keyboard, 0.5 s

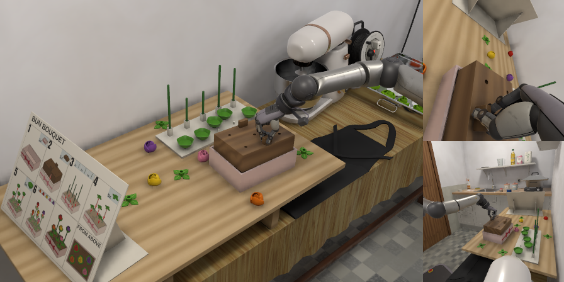R 182 909 1255, 4 99 11, -100 3 5, 0, tips 32 33 101, 20 45 106, 4 29 97, -8 36 46. Base. Camera 1167, 1 59 80, 100 -2 0

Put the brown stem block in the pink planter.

> a1 f12 s3 i2 l1
